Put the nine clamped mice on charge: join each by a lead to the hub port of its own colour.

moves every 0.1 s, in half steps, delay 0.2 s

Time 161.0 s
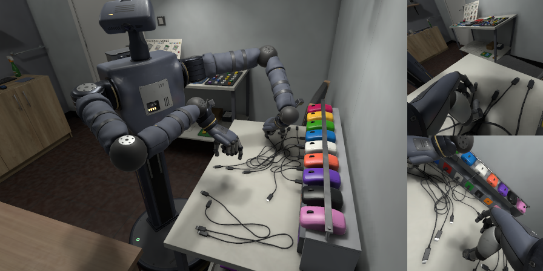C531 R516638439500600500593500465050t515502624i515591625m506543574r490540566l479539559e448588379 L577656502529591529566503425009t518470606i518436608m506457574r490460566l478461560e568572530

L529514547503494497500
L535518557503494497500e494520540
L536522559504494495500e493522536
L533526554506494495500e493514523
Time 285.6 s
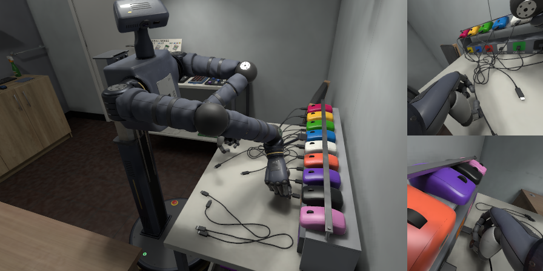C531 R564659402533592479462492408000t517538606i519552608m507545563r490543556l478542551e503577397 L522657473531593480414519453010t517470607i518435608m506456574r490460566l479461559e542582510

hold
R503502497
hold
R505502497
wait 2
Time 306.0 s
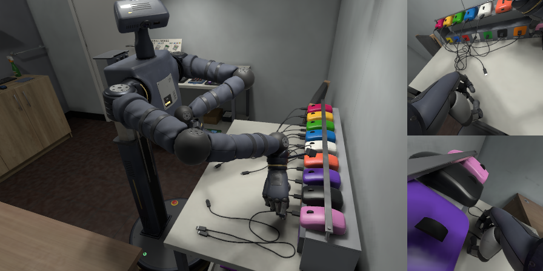C531 R555657385518598488461496408013t518527607i517567608m506543574r490541562l478540556e489586379 L503650451501597474406492466010t517470607i518435608m506456574r490460566l479461559e538586502

R449496496502578501500r500500502e519460514
R456498493501582503500r500500502e516464516
R457500491499582502500l501500501e508476509
R459502491500582500500e500488500
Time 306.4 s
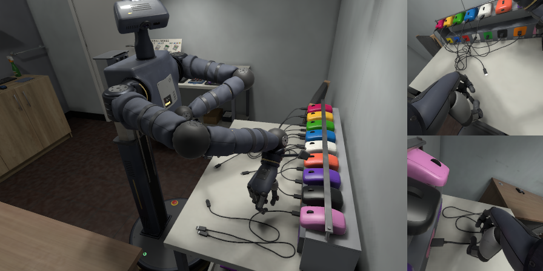C531 R542654385511598482424497435012t518528607i517567608m506543574r490540565l478540559e490580379 L503650451502597474406492466010t517470607i518435608m506456574r490460566l479461559e538586502

R457504489502580501500e491502489
R459502489502580501500l500499500
R457502489500580500500
R457502489500580500500
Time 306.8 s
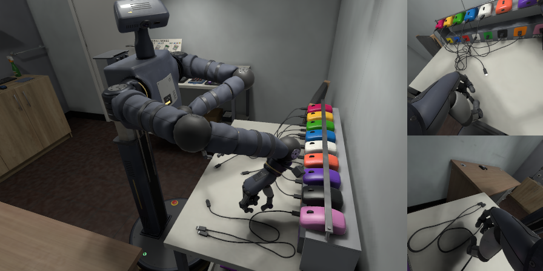C531 R532654383499598479401496490012t518528607i517567608m506543574r490541566l479540559e490577379 L503650452501597474406492466010t517470607i518435608m506456574r490460566l479461559e538586502

R457502489500580500500
R458504487500580500500
R458504487501580498500
R456502486502580501500
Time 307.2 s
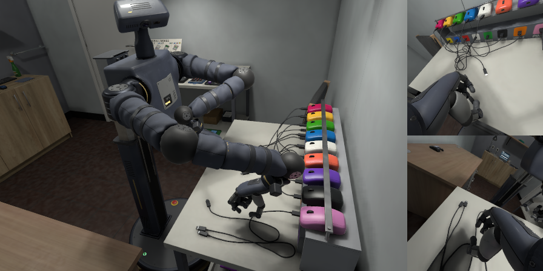C531 R522655381487598483413496549012t518528607i517567608m506543574r490540566l479539559e482580371 L503650451501597474406492466010t517470607i518435608m506456574r490460566l479461559e538586502

R456502488502580501500
R456502488500580500500
R456502488500580500500
R457502489500576500500
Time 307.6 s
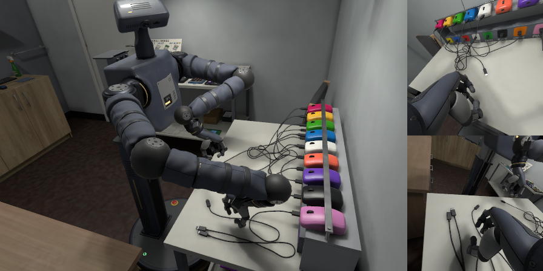C531 R513656379480598494457496590012t518528607i517567608m506543574r490540566l479539559e465581361 L503651451501597474406492466010t517470607i518435608m506456574r490460566l479461559e538586502

R461502490500570500500
R469502490500556500500
R477500493500542500500
R488500498501522498500
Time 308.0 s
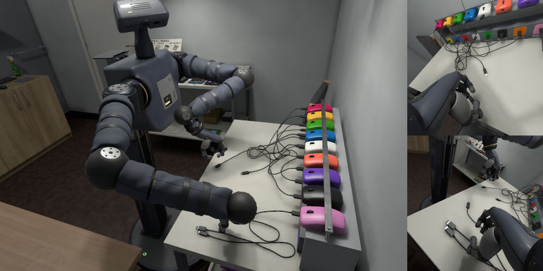C531 R504656376480598506513497599012t518528607i517567608m506543574r490540566l479539559e442581354 L503650451501597474406492466010t517470607i518435608m506456574r490460566l479461559e538586502

hold
R500500500500500500500
hold
R496502501
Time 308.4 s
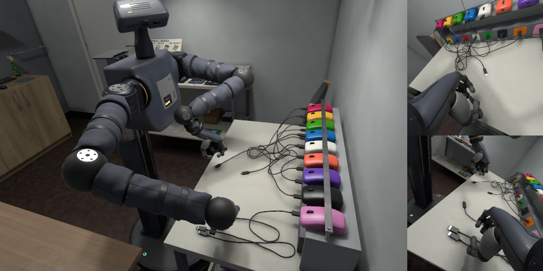C531 R501656376482598510532496595012t518528607i517567608m506543574r490540566l479539559e434580353 L503650451501597474406492466010t517470607i518435608m506456574r490460566l479461559e538586502

R478506510
R456514520
R435522526
R428530530
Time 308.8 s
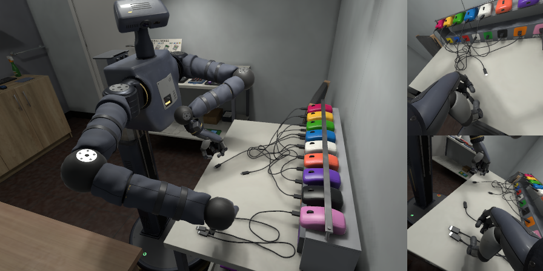C531 R499657376482598510532496595012t518528607i517567608m506543574r490540566l479539559e432580353 L503651451501597474406492466010t517470607i518435608m506456574r490460566l479461559e538586502

R447536523
R471540512
R491536503
R500526500
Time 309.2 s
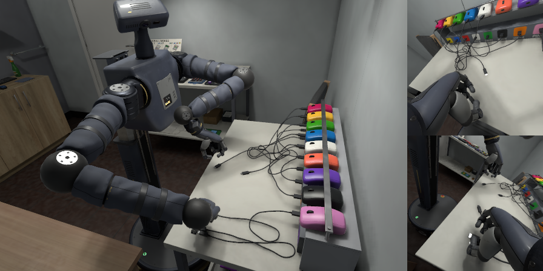C531 R486663382482598510532496595012t518528607i517567608m506543574r490540566l479539559e422580354 L502650451502597474406492466010t517470607i518435608m506456574r490460566l479461559e538586502

R507514498
R513504498
R518502495
R521502494t498499501
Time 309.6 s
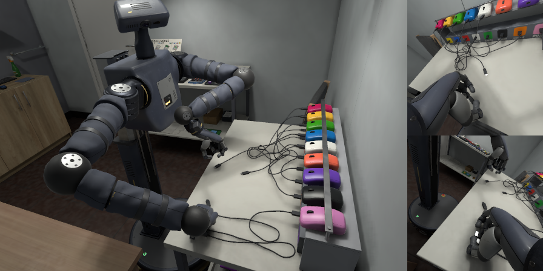C531 R485669382482598510532496595012t518528606i517567608m506543574r490540566l479539559e423582354 L503650451501597474406492466010t517470607i518435608m506456574r490460566l479461559e538586502

R521500494
R519500493
R517502493
R519502493
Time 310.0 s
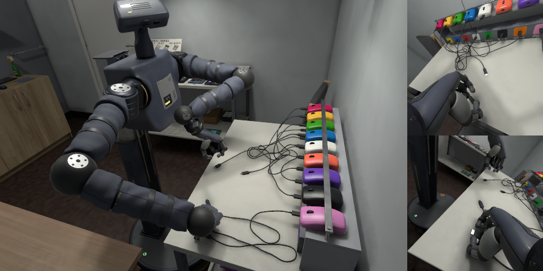C531 R489669381482598510532497595012t518528606i517567608m506543574r490540566l479539559e427583353 L503650451501597474406492466010t517470607i518435608m506456574r490460566l479461559e538586502

R519502493e523496499
R519502493t498498501e525498500
R519502493
R516502495
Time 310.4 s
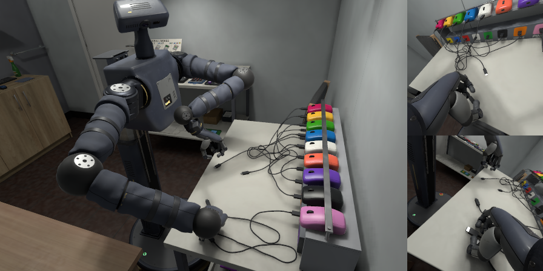C531 R492669380482598510532496595012t518528606i517567608m506543574r490540566l479539559e430583353 L502650452502597474406492466010t517470607i518435608m506456574r490460566l479461559e538586502

R506502495
R496504499
R494508500
R496514501
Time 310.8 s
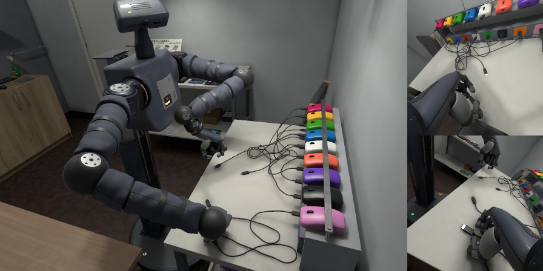C531 R495669379482598510532497595012t517528606i517567608m506543574r490540566l479539559e433583353 L503650452502597474406492466010t517470607i518435608m506456574r490460566l479461559e538586502

R496514499
Rt501498502
hold
Rt501498503
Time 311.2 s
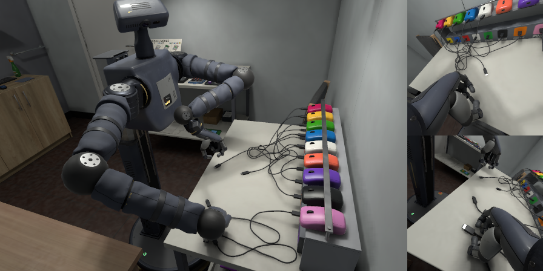C531 R495669379482598509532497595012t516528605i517566608m506543574r490540566l479539559e433583353 L502650452502597474406492466010t517470607i518435608m506456574r490460566l479461559e538586502

Rt501498503
R496504501t501498504
R496500501
R501500498t502497504
R503502497
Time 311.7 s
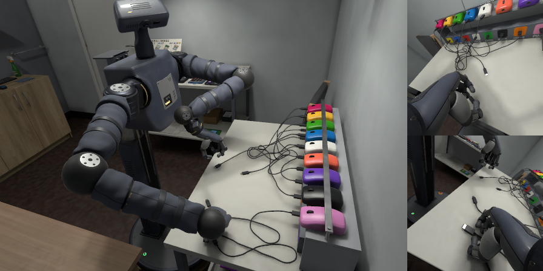C531 R495669379482598509532497595012t516528606i517566608m506543574r490540566l479539559e432583353 L503651452501597474406492466010t517470607i518435608m506456574r490460566l479461559e538586502

R508502496
R509504497
Rt499497501
R501506498
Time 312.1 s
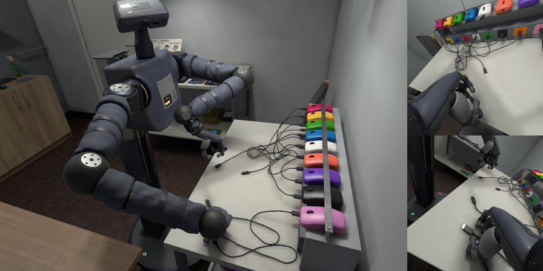C531 R496669378482598510532497595012t519527608i517567608m506543574r490540566l479539559e433583353 L502650452502597474406492466010t517470607i518435608m506456574r490460566l479461559e538586502

R498510499t497498500
R496514499
R498514499t497498501
Rt497498502
Rt496498502
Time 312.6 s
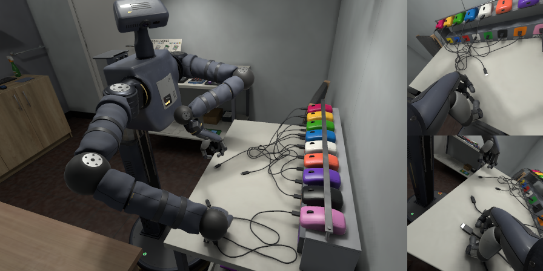C531 R496669378482598509532497595013t519527606i517567608m506543574r490540566l479539559e434583354 L502650452502597474406492466010t517470607i518435608m506456574r490460566l479461559e538586502

Rt496499502
Rt497502502i500496500
Rt498504501i500495500
Ri501495500
Rt499504501i501495500
Ri501495500
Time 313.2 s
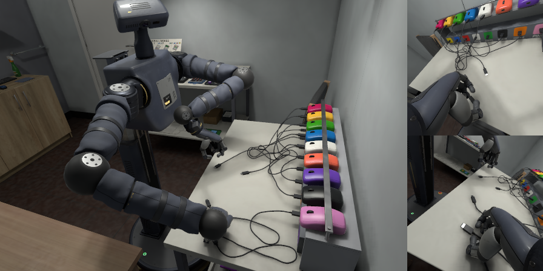C531 R496669378482598509532497595011t519528605i518564608m506543574r490540566l479539559e434583354 L502650452502597474406492466010t517470607i518435608m506456574r490460566l479461559e538586502

Ri500495500
Rt499503501i500496500
Rt499503502i500496501
Rt499504502i501496501
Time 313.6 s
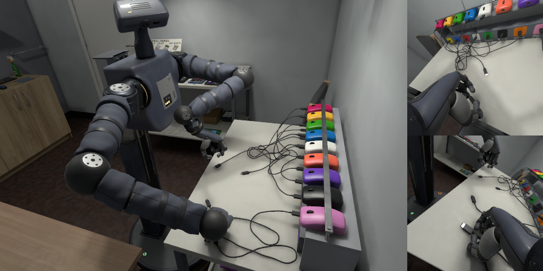C531 R496669378482598509532497595004t519531605i519558607m506543574r490540566l479539559e434583354 L502650452502597474406492466010t517470607i518435608m506456574r490460566l479461559e538586502

R498510499i501496501
Rt499503501i500496500
Rt499503501
Rt499498501i499500500
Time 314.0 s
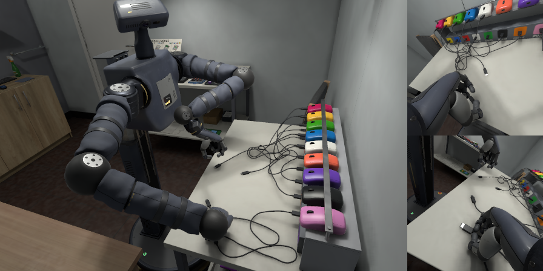C531 R496669378482598510532497595000t519535605i520553608m506543574r490540566l479539559e434583354 L502650452502597474406492466010t517470607i518435608m506456574r490460566l479461559e538586502

Rt500502499i501496498m500500499r500500499
Rm500500498r500500498l500501498
hold
Rt499503500m500500498r500500498
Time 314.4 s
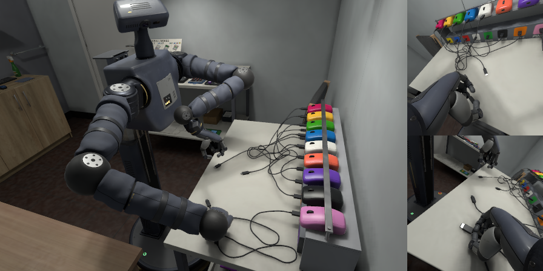C531 R496669378482598510532496595000t519536605i519552607m506543574r490540566l479539559e434583354 L502650452502597474406492466010t517470607i518435608m506456574r490460566l479461559e538586502

hold
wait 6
R492496504
R487480507499496502500
R491458508500482500500m500500499r500500499l501500499
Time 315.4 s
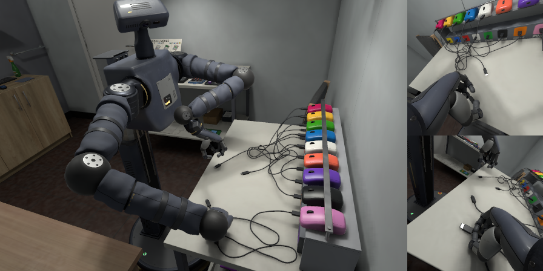C531 R496669378482598510532496595000t519536604i520551607m506543571r490540563l478540557e434583354 L502650452502597474406492466010t517470607i518435608m506456574r490460566l479461559e538586502

R498446508500466500500t500504499i500496498
R509454505500450500500m500500498r500501498l500500498
R521470498500438500500m500500497r500501498
R527482494500432500500m500501498
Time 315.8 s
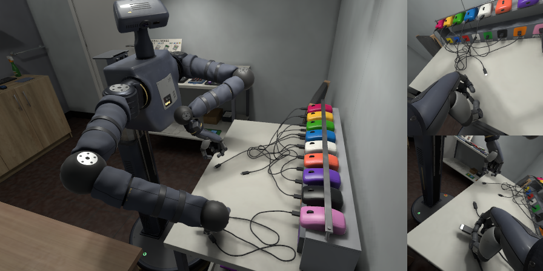C531 R494662380481598507519497598000t518536606i519551607m506543571r490540563l479540557e433581353 L502650451502597474406492466010t517470607i518435608m506456574r490460566l479461559e538586502

R527486494500432500500e586496514
R527488494499432502500
R525488493499432502500
R527490494500432500500
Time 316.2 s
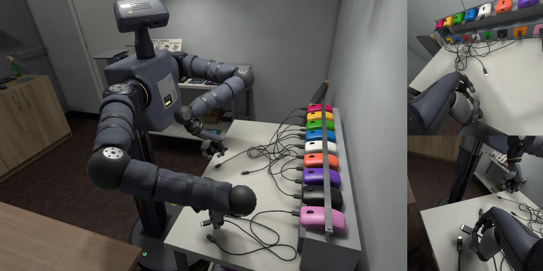C531 R499657378480598498470496595000t518537606i519551608m506544568r490541561l478540555e448581355 L503650451501597474406492466010t517470607i518435608m506456574r490460566l479461559e538586502

R528490492500432500500
R528492492500432500500
R529494494500432500500
R531496495498432499500
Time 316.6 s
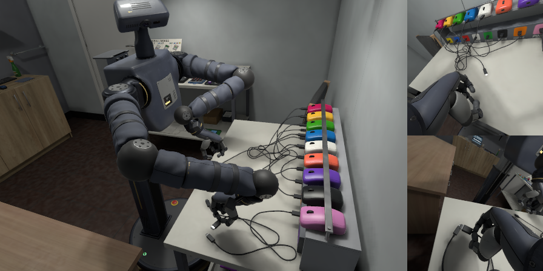C531 R505655376484598488427496568000t518537606i519551608m506544568r490541561l478540555e463580360 L503650451501597474406492466010t517470607i518435608m506456574r490460566l479461559e538586502

R533498496498432499500e538488520
R533500496500432500500e535482522
R535500494500434500500
R535502496500434500500
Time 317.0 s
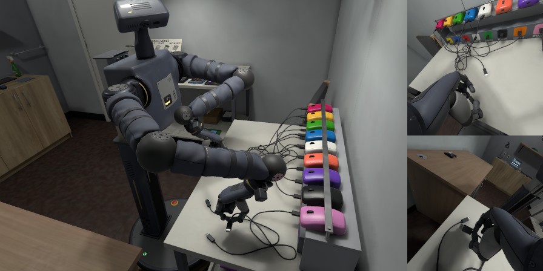C531 R512654375492598482403497523000t518537606i519551608m506544568r490541561l478540555e472578365 L503651451502597474406492466010t517470607i518435608m506456574r490460566l479461559e538586502

R535506496500432500500
R539504496500432500500
R539506496500432500500
R539506496500432500500
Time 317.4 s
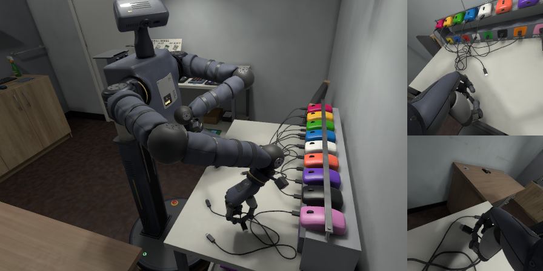C531 R520654373502598480404496473000t518537606i519551608m506544568r490541561l478540555e478576368 L503651451501597474406492466010t517470607i518435608m506456574r490460566l479461559e538586502

R542508492500432500500
R552514489500436500500t500505498i501495497m500500499r500500499l501501499
R559520485500444500500t500506497i501494496r500500498
R555518484500462500500i501493496
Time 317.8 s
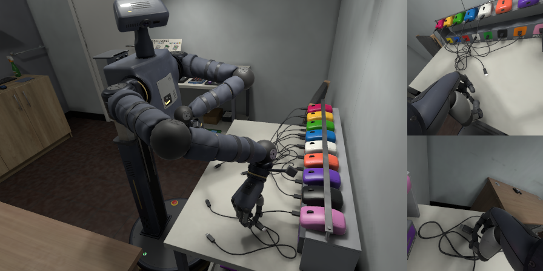C531 R530656372511598484430496429000t518537606i519551608m506544568r490541561l478540555e479574369 L503650451501597474406492466010t517470607i518435608m506456574r490460566l479461559e538586502

R545512485501482498500t501507497l500500499
R526504491501494498500t501508496i502492495
Rt501509496
Rm500500498r500501499
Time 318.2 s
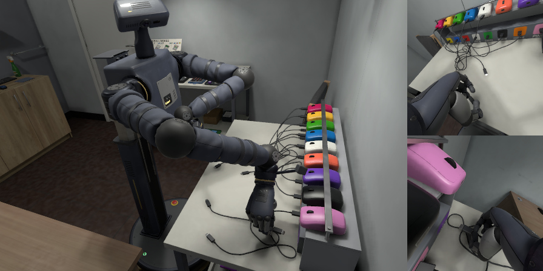C531 R542659369515598488454496411000t518537606i519551608m506544567r490541559l479541554e482575371 L503650451501597474406492466010t517470607i518435608m506456574r490460566l479461559e538586502

Rm500500497r500501498l500501498
R500500500
R505500497501498498500m500501498r499501498
R511500497499494496500
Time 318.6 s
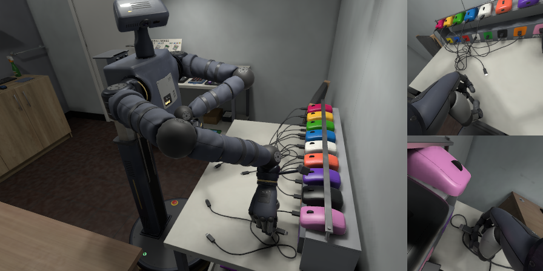C531 R543659369515598488455497411000t518537606i519551608m506544565r490542558l478541553e482575372 L503650451501597474406492466010t517470607i518435608m506456574r490460566l479461559e538586502

R512500495500492494500
R512500495500492494500
R513500493499492496500
R514500494499492496500
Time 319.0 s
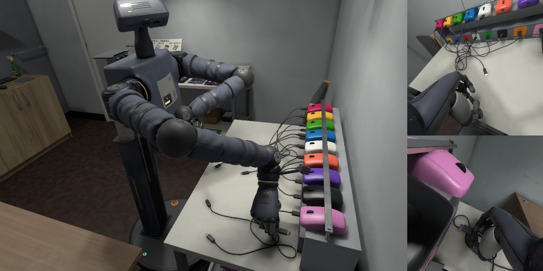C531 R545660368518598489458498409000t518537606i519551608m507545564r490543557l478541552e482575371 L503650451501597474406492466010t517470607i518435608m506456574r490460566l479461559e538586502

R514498494500492494500
R512500495502494494500
R507500498
hold
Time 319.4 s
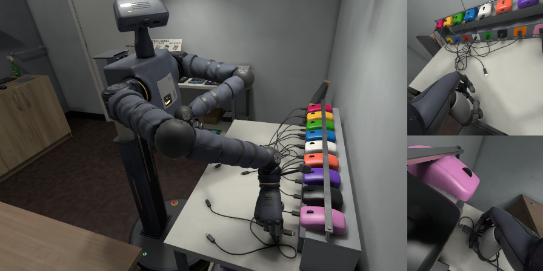C531 R548659367523597490463499407000t518537606i519551608m507545564r489543557l478541552e481575371 L503650451501597474406492466010t517470607i518435608m506456574r490460566l479461559e538586502

hold
hold
R502498501498498499500
R504496501
R504498501
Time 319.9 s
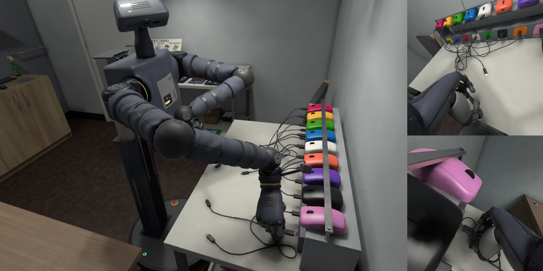C531 R549660367524597491465500407000t518537606i519551608m507545564r489543557l478541552e481575371 L503650451501597474406492466010t517470607i518435608m506456574r490460566l479461559e538586502

R504500499
hold
R503500499
R503498499
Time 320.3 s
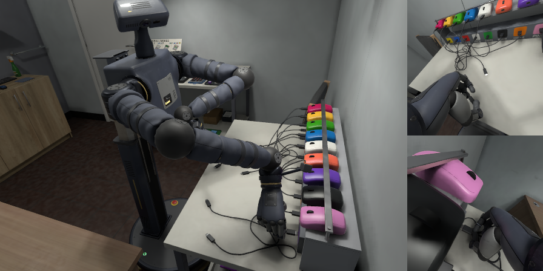C531 R550659367524597490465499406000t518537606i519551608m507545564r489543557l478541552e481575371 L503650451501597474406492466010t517470607i518435608m506456574r490460566l479461559e538586502

R504498499
R507498498
R507500498t501510495i502490494m500500499l500500499
Rt502511494i503489492
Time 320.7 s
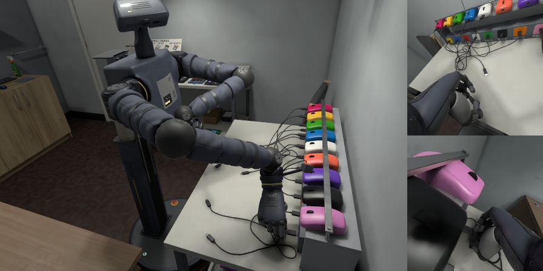C531 R550659366524597490465499406000t518537606i519551608m507545564r489543557l478541552e482575371 L503650451501597474406492466010t517470607i518435608m506456574r490460566l479461559e538586502

R506500500t502513492i503487490
Rt502515491i503485489
Rt503517490i504484488
Rt503518488i504483486
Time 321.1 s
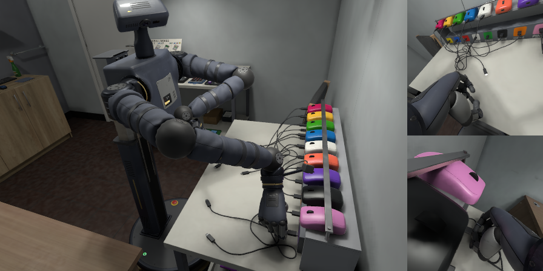C531 R550659366524597491465499406000t517537606i519551609m507545563r489543556l478541551e482575371 L502650451502597474406492466010t517470607i518435608m506456574r490460566l479461559e538586502

R507498498i504482486
R509498499
R511496497
R511498497
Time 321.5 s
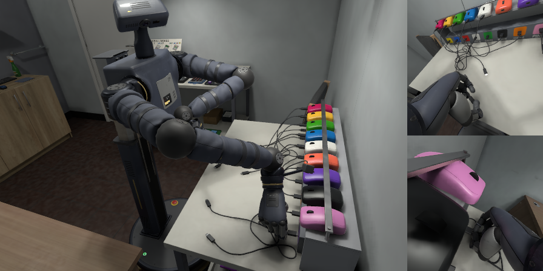C531 R551659366524597490465499406000t517538606i519551609m507545563r489543556l478541551e482575371 L502650451502597474406492466010t517470607i518435608m506456574r490460566l479461559e538586502

R513498498
R513498498
R511498499
hold
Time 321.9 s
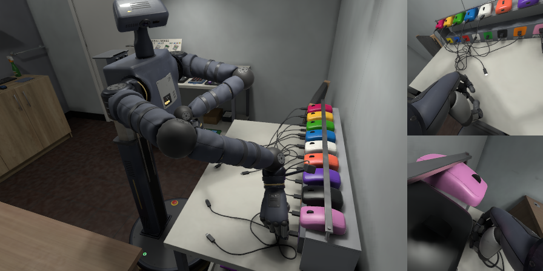C531 R552659365524597490465499406000t517538606i519551609m507545563r489543556l478541551e483575372 L502650451502597474406492466010t517470607i518435608m506456574r490460566l479461559e538586502

hold
R504500499t503518489i504483486
R502498501t502512493i503489490m500500502r500499502l501500501
R500498500t501500497i500503497m500498507r500499504l501498506
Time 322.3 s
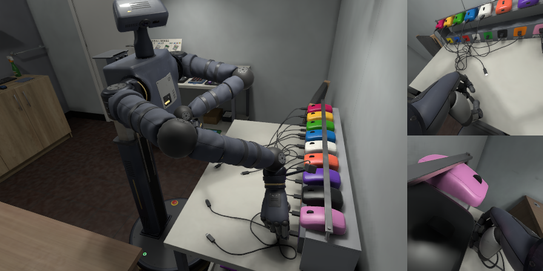C531 R552659366524597491465499406000t517538607i519551609m507545563r489543556l478541551e483575372 L502650452502597474406493466010t517470607i518435608m506456574r490460566l479461559e538586502

R497496501t500492501i498513499m500499510r500499506l501498505
R481486507t500491500i498514500m500499508r500499504l501498507
R464472514500502500500t500491501m500500505e481476486
R457446516500516500500t500496500r500500502l500500502e481462488
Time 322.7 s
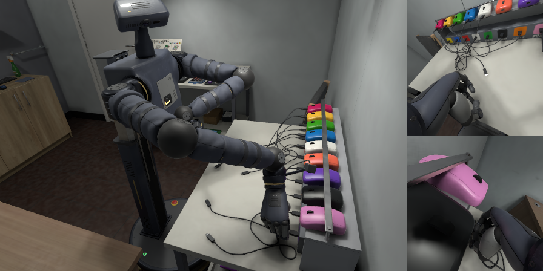C531 R552659366524597491465500406000t518537605i519555607m507543569r490542560l478540555e482575372 L503651451501597474406492466010t517470607i518435608m506456574r490460566l479461559e538586502

R460424521501534503500r500500502l500500501
R478430543501556504500r500500502
R496450566503574505500i500499500r500500502
R507472586503582505500e575502568
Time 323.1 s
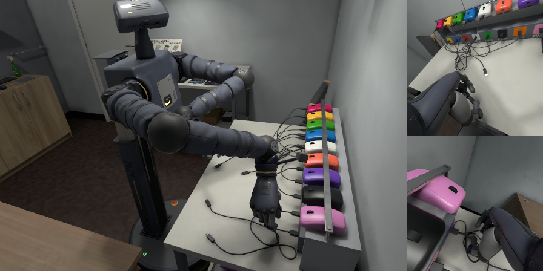C531 R544648369523597488454500411011t517528606i517566608m507543574r490541564l478539559e479568369 L502650451502597474406492466010t517470607i518435608m506456574r490460566l479461559e538586502

R507486597503584505500r500499501e574494578
R507494603503582503500e566500577
R506496602504582501500e554508569
R505500604506584502500e543512562
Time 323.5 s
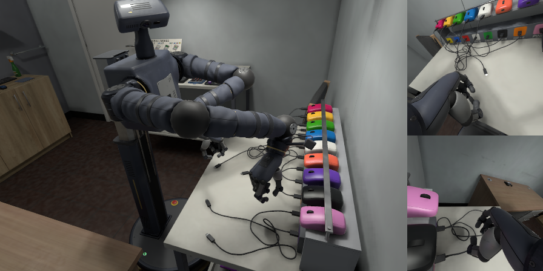C531 R543641386510597479413499451011t517528606i517565608m507543574r490541565l478539560e492567382 L503650451501597474406492466010t517470607i518435608m506456574r490460566l479461559e538586502

R507502605506584502500
R507502603506582500500
R506502602504582499500
R504502602504584499500
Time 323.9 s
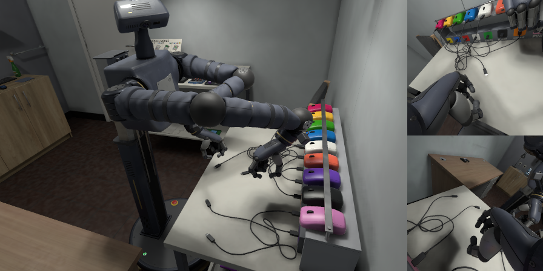C531 R544640408496598480401498511011t517528606i517565608m507543574r490540566l478539560e502569395 L503650451501597474406492466010t517470607i518435608m506456574r490460566l479461559e538586502

R504504602505584497500
R502510599506584495500
R504518594506582495500
R503540576505574497500
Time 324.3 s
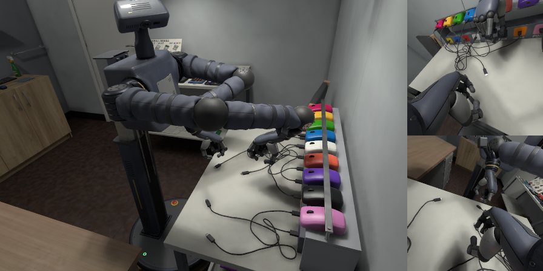C531 R544640430487598488425498567011t517528606i517565608m507543574r490540566l478539560e502573396 L503650451501597474406492466010t517470607i518435608m506456574r490460566l479461559e538586502

R501562557505562497500
R501566532503542497500
R501558509501524496500
R500534500
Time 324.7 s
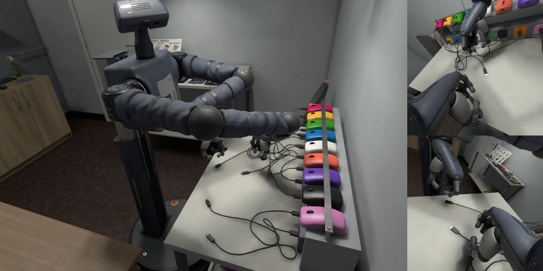C531 R545649448484599498470497595011t517528606i517565608m507543574r490540566l478539560e499577390 L503650451501597474406492466010t517470607i518435608m506456574r490460566l479461559e538586502

hold
hold
R488510498
R477522495502502501500
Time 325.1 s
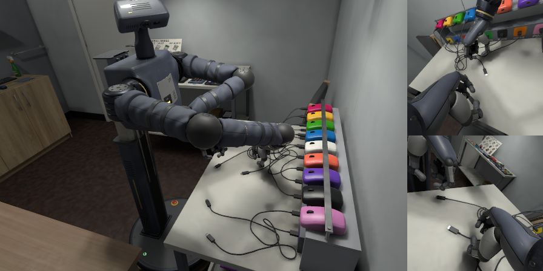C531 R545656449485599500480497598011t517528606i517565608m507543574r490540566l478539560e498581389 L503650451501597474406492466010t517470607i518435608m506456574r490460566l479461559e538586502

R471532493
R471536493500502500500
R482536497
R494532500
